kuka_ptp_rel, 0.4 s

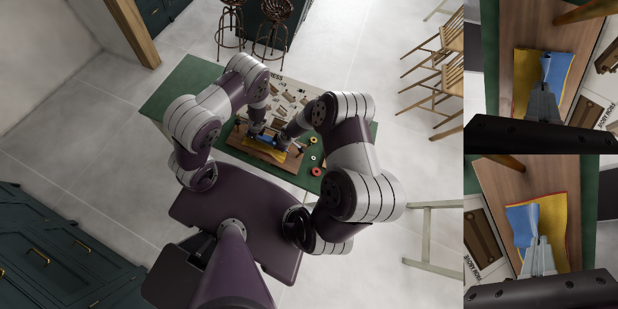R joints -26 26 48 91 -34 8 -32, 404 -43 110, 17 0 -99, -99 0 -17, 2. L joints -17 19 57 89 -32 5 -42, 404 99 109, 18 0 -98, 98 1 18, 2. Torso joints 806. Base. Camera -7 26 855, 32 16 -93, 45 -89 0

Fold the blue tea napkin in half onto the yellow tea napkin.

R: PTP_REL {A1 -1.29, A2 -3.83, A3 12.53, A4 -7.42, A5 -6.05, A6 -0.76, A7 6.92}
R: GRIP(0.0)
L: PTP_REL {A1 -1.03, A2 -5.10, A3 14.27, A4 -8.64, A5 -4.72, A6 -0.30, A7 5.74}
L: GRIP(0.0)
